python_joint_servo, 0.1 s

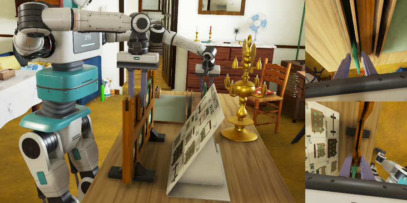R joints 118 44 -112 91 -70 88 119, 495 -251 232, 0 0 -100, -97 -23 0, 24. L joints 94 43 -123 45 -96 80 -71, 539 599 88, -14 48 -87, -96 -26 0, 36. Torso joints 386. Base. Camera 914 -1184 546, -35 89 -29, 93 37 3
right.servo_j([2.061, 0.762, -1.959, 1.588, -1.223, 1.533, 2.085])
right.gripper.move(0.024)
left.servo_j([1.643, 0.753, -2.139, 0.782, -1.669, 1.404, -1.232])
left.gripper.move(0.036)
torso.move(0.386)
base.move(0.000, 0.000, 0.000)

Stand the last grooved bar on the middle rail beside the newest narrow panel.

right.servo_j([2.053, 0.764, -1.974, 1.597, -1.223, 1.507, 2.083])
right.gripper.move(0.000)
left.servo_j([1.638, 0.754, -2.139, 0.781, -1.670, 1.398, -1.232])
